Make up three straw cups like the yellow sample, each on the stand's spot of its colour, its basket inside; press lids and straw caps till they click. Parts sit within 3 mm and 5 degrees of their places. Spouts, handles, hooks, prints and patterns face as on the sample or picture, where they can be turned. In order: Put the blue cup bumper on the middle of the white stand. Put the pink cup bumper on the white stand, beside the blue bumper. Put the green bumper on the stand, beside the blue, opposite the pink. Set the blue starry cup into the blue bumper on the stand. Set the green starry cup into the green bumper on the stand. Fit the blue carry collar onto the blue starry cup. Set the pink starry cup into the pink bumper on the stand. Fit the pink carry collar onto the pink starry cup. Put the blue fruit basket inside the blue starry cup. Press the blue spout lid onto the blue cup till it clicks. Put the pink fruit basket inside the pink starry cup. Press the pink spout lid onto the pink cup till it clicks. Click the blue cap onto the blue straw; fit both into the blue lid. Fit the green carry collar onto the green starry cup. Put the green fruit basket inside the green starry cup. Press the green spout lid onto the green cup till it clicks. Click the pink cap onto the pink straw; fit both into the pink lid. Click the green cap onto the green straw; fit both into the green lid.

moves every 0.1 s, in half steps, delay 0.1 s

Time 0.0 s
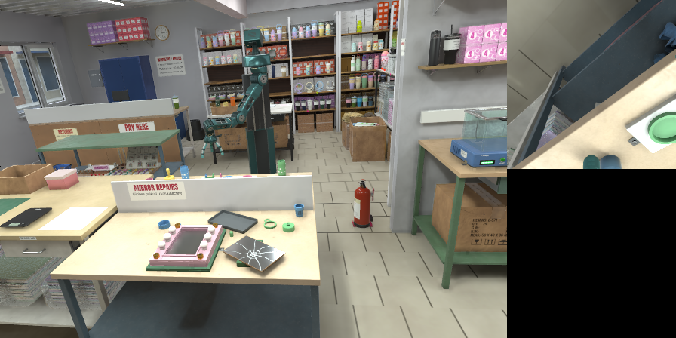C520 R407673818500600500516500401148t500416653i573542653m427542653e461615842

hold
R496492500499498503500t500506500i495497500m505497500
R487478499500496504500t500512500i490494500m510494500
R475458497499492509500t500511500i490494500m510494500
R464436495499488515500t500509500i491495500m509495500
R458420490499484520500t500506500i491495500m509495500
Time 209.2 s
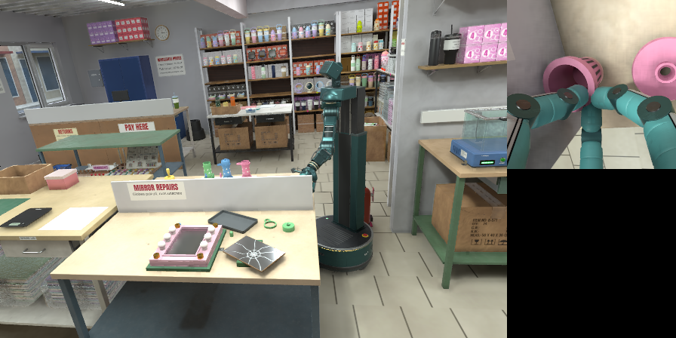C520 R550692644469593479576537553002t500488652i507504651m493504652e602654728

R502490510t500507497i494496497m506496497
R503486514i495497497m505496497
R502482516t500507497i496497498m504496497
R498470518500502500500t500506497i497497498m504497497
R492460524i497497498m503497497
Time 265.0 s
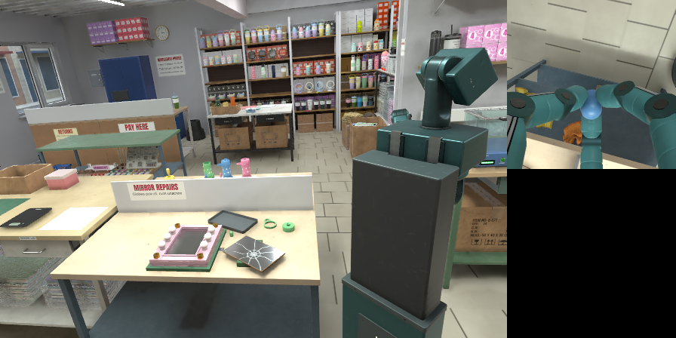C520 R659634615506598517456518412010t500487650i511506651m487507651e635610532

Rt499529480i459482460m542478456 B573505567
Rt499529480i459482460m542478456 B571505564
Rt499529481i459482461m542478456 B570505563
Rt499529481i459482461m542478456 B568504561
Rt499528481i459482461m542478456 B566504557
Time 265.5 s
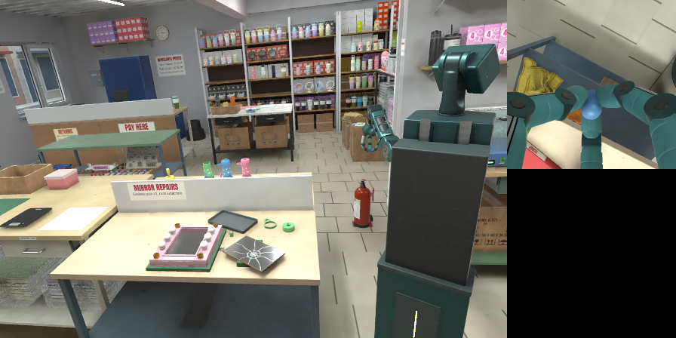C520 R638634652502598518480518404010t500487650i511506651m487507651e636610565

R500500500t499528481i459482461m542478456 B563504556
Rt499529481i459482461m542478456 B560503554
Rt499529481i459482461m542478456 B557503549
Rt499528481i459482461m542478456 B554503548
Rt499528481i459482461m542478456 B551502546
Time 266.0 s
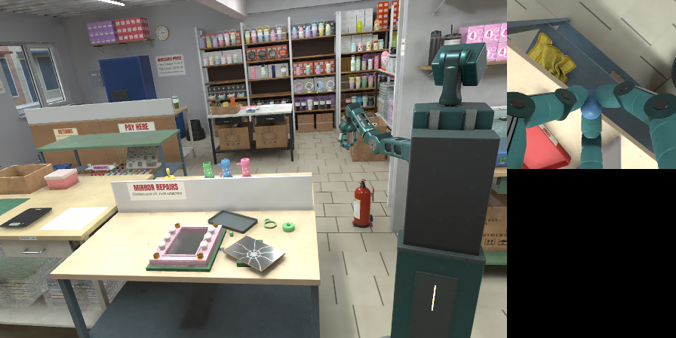C520 R614635678498598518501518402010t500487650i511506651m487507651e631610593

Rt499528481i459482461m542478456 B548502541
Rt499528481i459482461m542478456 B545502538
Rt499528481i459482461m542478456 B541501536
Rt499528481i459482461m542478456 B537501531
R501498497t499528481i459482461m542478456 B534501529
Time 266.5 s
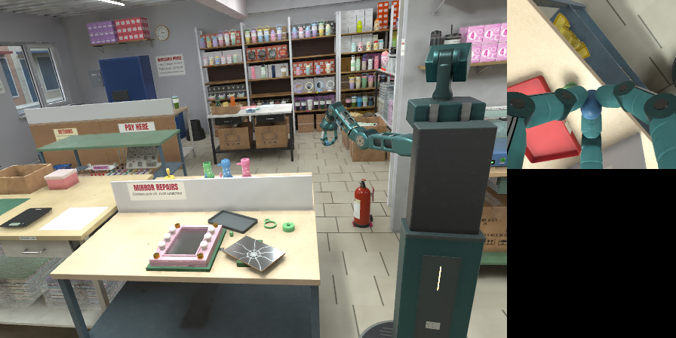C520 R592635694495598517518518403010t500487650i511506651m488507651e623610613

R501498497t499528481i459482461m542478456 B530501526
Rt499528481i459482460m542478455 B526500521
R502500499t499528481i459482460m542478455 B521500517
R504498499t499528481i459482461m542478456 B517500515
Rt499528481i459482461m542478456 B513500512
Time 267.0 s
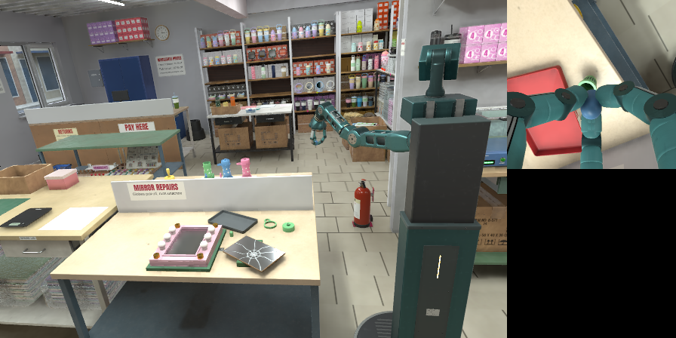C520 R579635703494598516527518405010t500487650i511506651m488507651e617610624

Rt499528481i459482461m542478456 B509500509
Rt499528481i459482461m542478456 B505500506
Rt499528481i459482461m542478456
Rt499528481i459482461m542478456
Rt499528481i459482461m542478456
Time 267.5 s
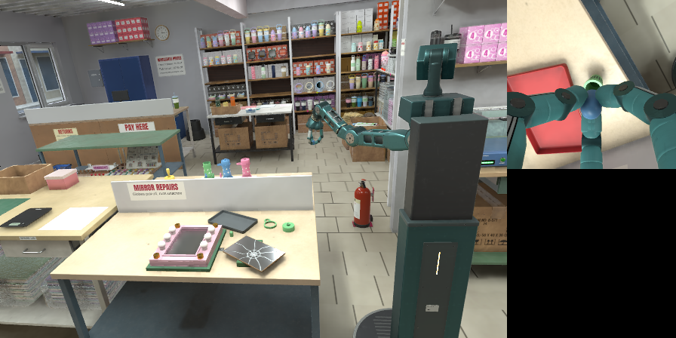C520 R576635705493598516529518406010t500487650i511506651m488507651e616610628

Rt499528481i459482461m542478456
Rt499528482i459482461m542478456
Rt499528482i459482461m542478456
Rt499528482i459482461m542478456
Rt499528481i459482460m542478455
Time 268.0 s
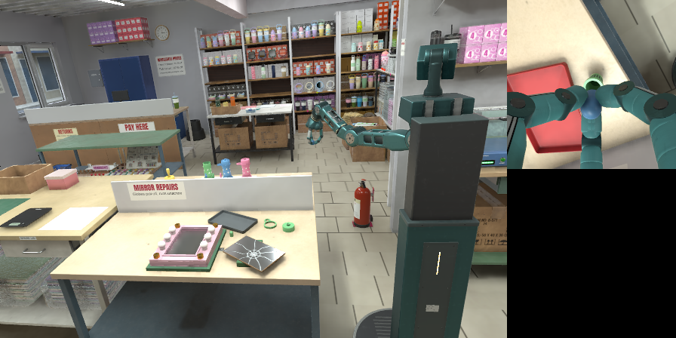C520 R575634704493598516530518406010t500487651i511506651m488507651e615610628

Rt499528481i459482461m542478455
R500500500t499528481i459482461m542478456
Rt499528481i459482461m542478456
Rt499528482i459482461m542478456 B503500500
Rt499528482i459482461m542478456 B508500500
Rt499528481i459482460m542478455 B515500500
Rt499528481i459482461m542478455 B521500499
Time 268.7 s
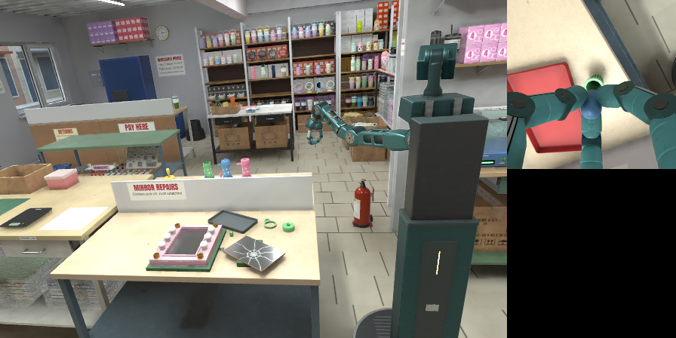C520 R575634705493598517530518406010t500487651i511506651m488507651e615610629

Rt499528482i459482461m542478456 B527500499
Rt499528481i459482461m542478456 B533500498
Rt499528482i459482461m542478456 B539500498
Rt499528482i459482461m542478456 B544500499
Rt499528481i459482461m542478455 B549500500
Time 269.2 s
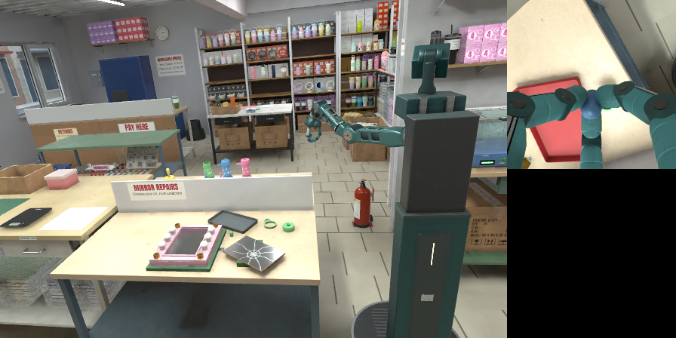C520 R576634720493598517530518406010t500487651i511506651m488507651e617610644

Rt499528481i459482461m542478455 B554500500
Rt499528482i459482461m542478456 B557500501
Rt499528482i459483461m542478456 B561500501
Rt499528482i459483461m542478456 B565500502
Rt499528481i459483461m542478455 B568500502
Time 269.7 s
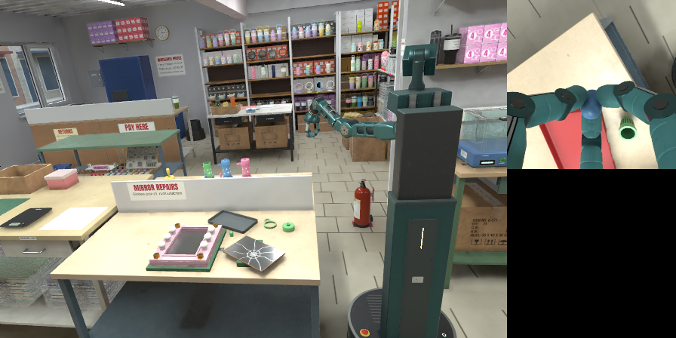C520 R579634748493598516530518406010t500487651i511506651m488507651e620610672

Rt499528481i459483461m542478455 B571500502
Rt499528481i459483461m542478455 B573500502
Rt499528482i459483461m542478456 B576500502
Rt499528482i459483461m542478456 B577500503
Rt499528482i459483461m542478456 B576500503
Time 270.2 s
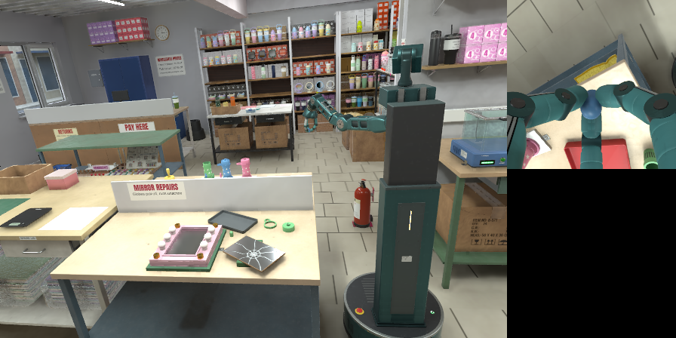C520 R583634785493598516531518407010t500487651i511506651m488507651e624610709

Rt499528481i459483461m542478455 B576500503
Rt499528481i459483461m542478455 B576500502
Rt499528481i459483461m542478455 B576500502
Rt499528482i459483461m542478456 B574500502
Rt499528482i459483461m542478456 B572500503
